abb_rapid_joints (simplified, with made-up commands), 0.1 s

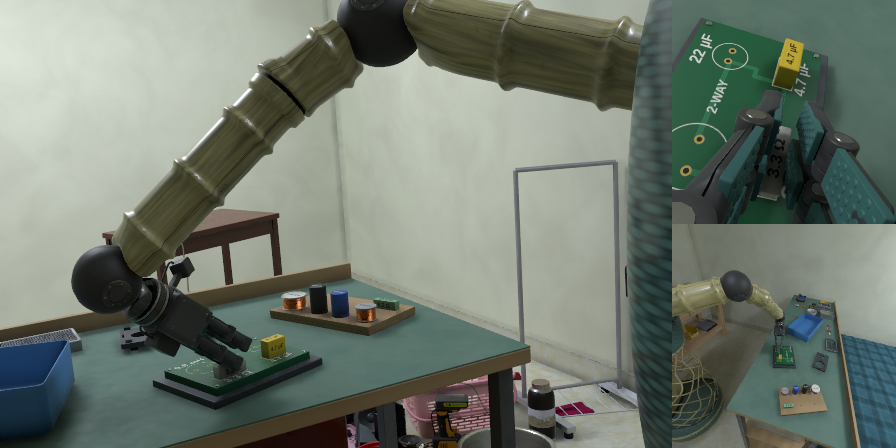R joints 110 -3 37 76 110 95 158, 799 -69 61, -10 -77 -63, -99 14 -1, 14. Torso joints 688. Camera -1 696 421, 60 -78 -17, -80 -60 -8
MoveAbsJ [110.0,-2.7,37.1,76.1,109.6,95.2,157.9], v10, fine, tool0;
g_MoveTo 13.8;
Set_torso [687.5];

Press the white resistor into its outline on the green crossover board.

MoveAbsJ [110.1,-2.6,37.2,76.2,109.6,95.2,158.0], v10, fine, tool0;
g_MoveTo 1.0;
